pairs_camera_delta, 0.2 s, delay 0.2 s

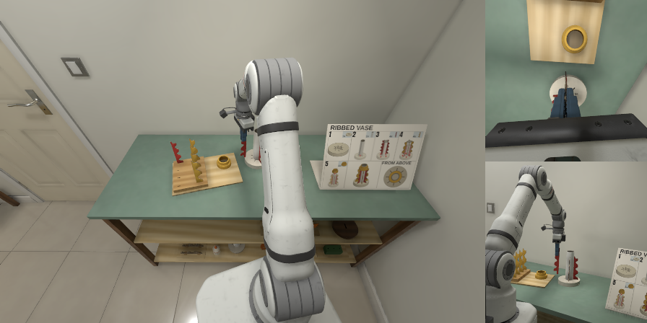R 3 -108 872, -1 70 72, -39 -66 64, 3. Camera 1525, 0 -70 -72

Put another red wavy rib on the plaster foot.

position x=+34 y=+1 z=+24 rotation rx=+0.5 ry=+1.5 rz=+0.8 grip=-3
